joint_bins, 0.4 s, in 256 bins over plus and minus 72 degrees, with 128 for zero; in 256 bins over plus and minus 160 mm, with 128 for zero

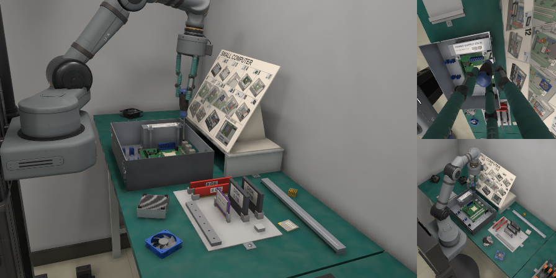R joints -71 58 32 71 -31 102 38, 485 229 210, -12 -2 -99, 84 53 -11, 35. Torso joints 717. Base. Camera 102 -894 491, 37 86 -35, 93 -37 5

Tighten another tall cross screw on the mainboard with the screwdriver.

127 133 129 127 132 128 154 0 128 128 128 128
